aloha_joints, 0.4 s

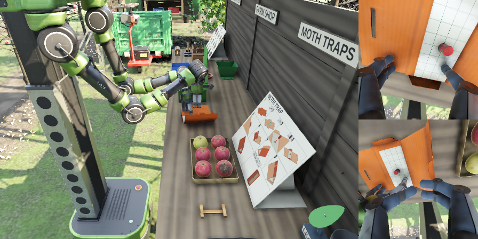R joints -25 27 90 36 -96 126, 558 74 131, 0 0 -100, 0 -100 0, 5, tips 0 -11 129, 12 11 131, -12 11 131. L joints 5 5 102 39 -96 109, 511 185 18, 1 0 -100, 27 -96 0, 96, tips 0 57 146, 12 -57 147, -12 -55 147. Torso joints 626. Base. Camera 509 -1011 732, -4 85 -53, 100 2 -3
[0.079, 0.093, 1.775, 0.688, -1.670, 1.905, 0.76, 0.000, 0.057, 0.146, 0.012, -0.057, 0.147, -0.012, -0.055, 0.147, -0.438, 0.472, 1.575, 0.625, -1.675, 2.200, 0.04, 0.000, -0.011, 0.129, 0.012, 0.011, 0.131, -0.012, 0.011, 0.131, 0.626, 0.000, 0.000, 0.000]

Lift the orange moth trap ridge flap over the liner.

[0.062, 0.092, 1.777, 0.698, -1.669, 1.908, 0.72, 0.000, 0.057, 0.146, 0.012, -0.053, 0.147, -0.012, -0.049, 0.148, -0.436, 0.457, 1.600, 0.617, -1.681, 2.216, 0.00, 0.000, -0.007, 0.128, 0.012, 0.007, 0.130, -0.012, 0.008, 0.130, 0.626, 0.000, 0.000, 0.000]
